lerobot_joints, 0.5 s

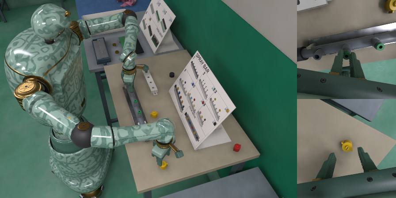R joints 99 35 -99 58 -116 97 -159, 630 -308 75, 0 0 -100, -46 -89 0, 52. L joints 107 28 -102 115 121 -96 115, 417 81 106, 0 1 -100, -1 -100 -1, 16. Torso joints 276. Base. Camera 668 -858 1023, -12 68 -72, 99 14 -3
{"right_j1.pos": 98.9, "right_j2.pos": 34.5, "right_j3.pos": -98.8, "right_j4.pos": 58.3, "right_j5.pos": -115.7, "right_j6.pos": 97.5, "right_j7.pos": -159.1, "right_grip.pos": 47, "left_j1.pos": 107.3, "left_j2.pos": 27.5, "left_j3.pos": -102.0, "left_j4.pos": 114.8, "left_j5.pos": 121.5, "left_j6.pos": -95.7, "left_j7.pos": 115.0, "left_grip.pos": 15, "t1.pos": 276.3, "forward.pos": 0.0, "left.pos": 0.0, "turn_left.pos": 0.0}

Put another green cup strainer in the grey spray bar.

{"right_j1.pos": 98.9, "right_j2.pos": 34.5, "right_j3.pos": -98.8, "right_j4.pos": 58.3, "right_j5.pos": -115.7, "right_j6.pos": 97.5, "right_j7.pos": -159.1, "right_grip.pos": 47, "left_j1.pos": 105.4, "left_j2.pos": 27.4, "left_j3.pos": -102.7, "left_j4.pos": 114.7, "left_j5.pos": 118.6, "left_j6.pos": -94.5, "left_j7.pos": 114.9, "left_grip.pos": 10, "t1.pos": 276.3, "forward.pos": 0.2, "left.pos": 0.0, "turn_left.pos": 0.0}
